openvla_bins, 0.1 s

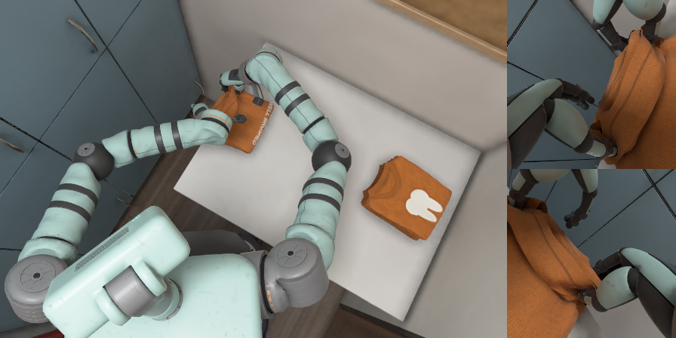R -60 -227 1204, 3 23 97, -96 -25 9, 4, tips 14 31 103, 19 47 105, 4 47 104. L -134 -134 1179, 3 27 96, 57 79 -24, 65, tips 13 0 104, 18 -78 105, 3 -78 105. Base. Camera 1146, 0 -23 -97

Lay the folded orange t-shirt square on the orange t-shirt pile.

128 128 128 128 127 128 0 128 128 128 128 128 128 128 128 128 128 127 129 125 130 124 205 128 128 128 128 128 128 128 128 128 128 128 128
